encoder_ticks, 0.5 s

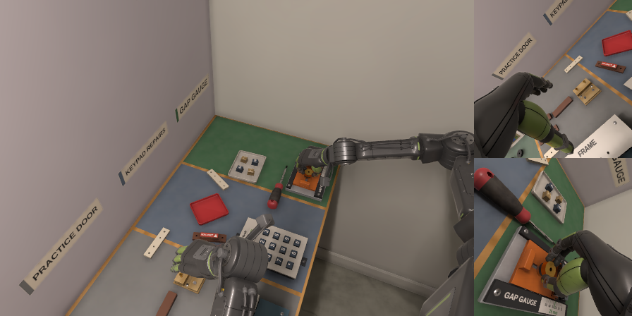R joints 97 71 -109 99 54 -53 34, 534 -437 912, 2 -32 -95, 100 8 0, 22, tips 17 27 124, 24 64 125, 6 65 125, -10 43 56, -22 42 51. L joints 93 36 -68 103 64 -96 61, 526 129 1100, 0 0 -100, -100 0 0, 96, tips 15 12 123, 21 -106 124, 4 -106 125, -13 -107 122, -28 -104 102. Torso joints 401. Base. Camera 279 367 1803, 40 -57 -71, -82 -58 0
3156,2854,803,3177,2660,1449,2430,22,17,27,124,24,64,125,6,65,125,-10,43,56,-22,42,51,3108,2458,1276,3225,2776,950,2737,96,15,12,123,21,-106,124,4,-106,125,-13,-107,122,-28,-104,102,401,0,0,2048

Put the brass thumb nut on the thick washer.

3149,2853,805,3174,2654,1455,2433,27,16,24,125,24,68,125,6,68,125,-10,42,56,-21,41,51,3108,2457,1276,3224,2776,950,2737,96,15,12,123,21,-106,124,4,-106,125,-13,-107,122,-28,-104,102,401,0,0,2048
